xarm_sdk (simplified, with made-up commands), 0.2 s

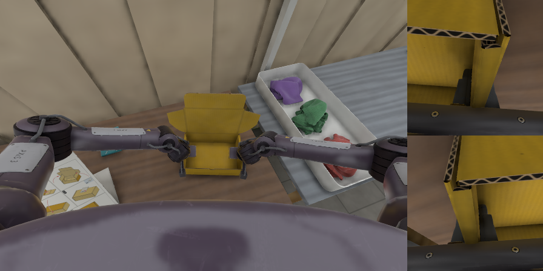R 442 -162 803, 39 -1 -92, 2 100 0, 9. L 453 88 807, 42 -1 -91, 2 100 0, 10. Base. Head 0 60. Camera 112 1 1538, 50 0 -86, 0 -100 0
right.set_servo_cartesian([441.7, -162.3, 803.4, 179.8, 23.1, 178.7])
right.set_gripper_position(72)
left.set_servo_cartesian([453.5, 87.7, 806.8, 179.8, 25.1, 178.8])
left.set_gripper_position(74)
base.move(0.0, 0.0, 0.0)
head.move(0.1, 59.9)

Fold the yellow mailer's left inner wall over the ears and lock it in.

right.set_servo_cartesian([440.0, -163.8, 787.6, 180.0, 25.1, 179.0])
right.set_gripper_position(50)
left.set_servo_cartesian([453.6, 88.0, 785.9, 179.9, 25.2, 178.5])
left.set_gripper_position(49)
